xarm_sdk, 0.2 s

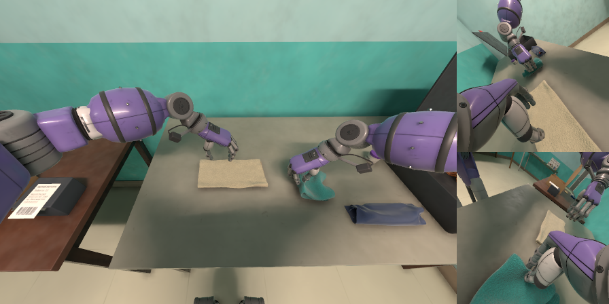R 442 -246 45, 0 -11 -99, 0 99 -11, 4, tips 15 27 124, 22 47 124, 3 46 125, -12 47 121. L 502 28 103, 0 -2 -100, 0 100 -2, 52, tips 15 -13 124, 21 -80 126, 4 -80 126, -12 -81 122. Base. Head 0 49. Camera 161 0 519, 66 0 -75, 0 -100 0
right.set_servo_cartesian([442.1, -246.1, 45.1, -173.9, 0.2, 180.0])
right.set_gripper_position(34)
right.move_thumb(15.1, 27.4, 124.4)
right.move_index(21.6, 46.7, 124.5)
right.move_middle(2.5, 46.0, 125.2)
right.move_ring(-12.2, 46.7, 121.2)
left.set_servo_cartesian([501.7, 27.7, 103.2, -179.1, -0.1, -179.9])
left.set_gripper_position(460)
left.move_thumb(15.1, -13.1, 124.3)
left.move_index(20.9, -79.9, 125.8)
left.move_middle(4.1, -80.2, 125.6)
left.move_ring(-12.5, -80.6, 121.8)
base.move(0.0, 0.0, 0.0)
head.move(0.1, 48.8)

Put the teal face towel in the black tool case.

right.set_servo_cartesian([442.1, -252.0, 64.1, -174.4, 0.2, 180.0])
right.set_gripper_position(0)
right.move_thumb(18.9, 62.3, 110.3)
right.move_index(18.2, 30.0, 115.9)
right.move_middle(5.4, 37.3, 120.5)
right.move_ring(-12.1, 46.6, 121.2)
left.set_servo_cartesian([501.7, 27.6, 102.6, -179.1, -0.1, -179.9])
left.move_thumb(15.2, -13.5, 124.3)
base.move(0.0, -0.2, 0.0)
